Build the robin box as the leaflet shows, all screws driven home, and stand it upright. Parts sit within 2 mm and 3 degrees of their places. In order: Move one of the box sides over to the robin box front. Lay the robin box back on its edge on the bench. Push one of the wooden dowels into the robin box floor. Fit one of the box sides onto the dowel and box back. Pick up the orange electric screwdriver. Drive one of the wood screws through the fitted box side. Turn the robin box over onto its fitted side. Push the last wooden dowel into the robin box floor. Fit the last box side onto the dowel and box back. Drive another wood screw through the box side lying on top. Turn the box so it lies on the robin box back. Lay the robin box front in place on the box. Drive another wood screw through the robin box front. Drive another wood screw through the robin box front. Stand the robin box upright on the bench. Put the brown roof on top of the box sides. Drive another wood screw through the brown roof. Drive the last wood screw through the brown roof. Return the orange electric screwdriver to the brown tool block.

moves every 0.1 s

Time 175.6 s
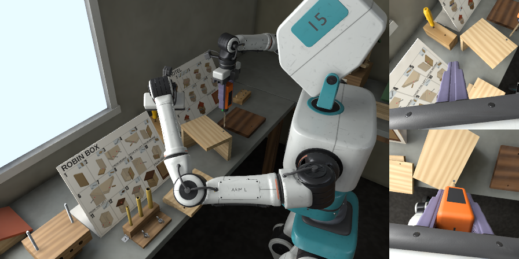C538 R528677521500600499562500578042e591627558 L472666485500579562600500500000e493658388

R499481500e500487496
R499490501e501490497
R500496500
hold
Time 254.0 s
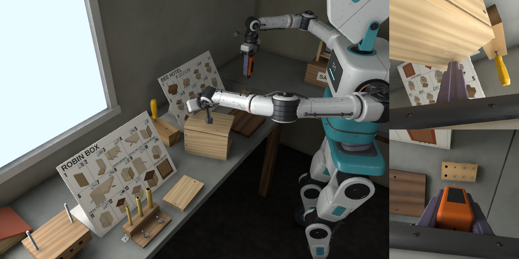C538 R571701635501600500562500579042e644636651 L495704547476571566407502463000e567639455

hold
hold
hold
L502504501500500501500
L503509501500501502500
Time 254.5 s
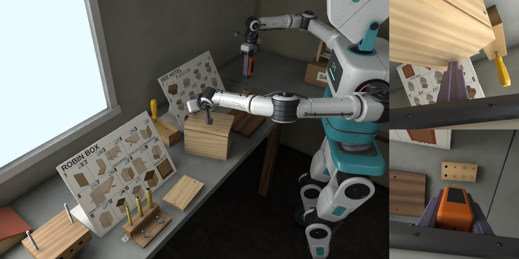C538 R571701635501600500562500579042e644636651 L495704547475571566407501463000e567640455

L504514499
L505519499
L506523498
L506528496
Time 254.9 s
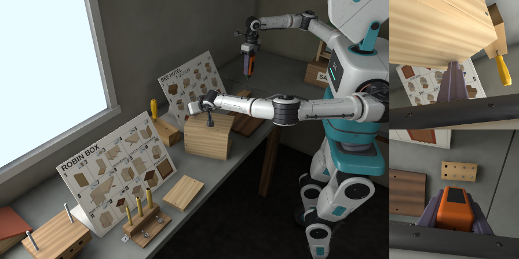C538 R571700635500600500562500579042e644636651 L495706547473569567407499463000e567641453

L506533496
L507538496
L507539496495501496500
hold
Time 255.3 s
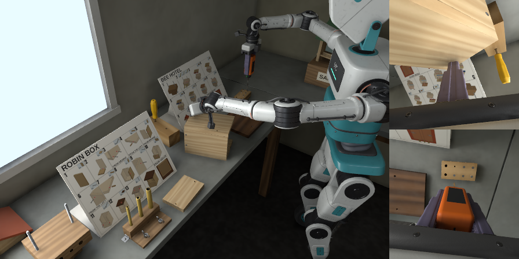C538 R572700635500600500562500579042e644636651 L495706547471566569407498462000e568643452

hold
L506526496e499498509
L504511497e499491509
L501491499e501484506
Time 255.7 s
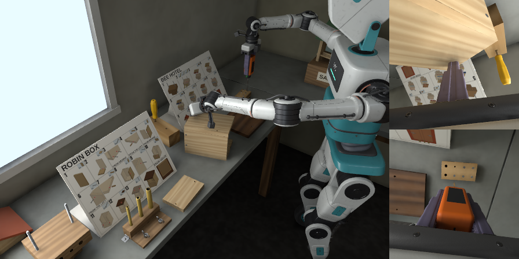C538 R571701635501600500562500579042e644636651 L496706546473568568407499463000e568640452

L500469498
L504450489
L511448477
L513451471e512467467
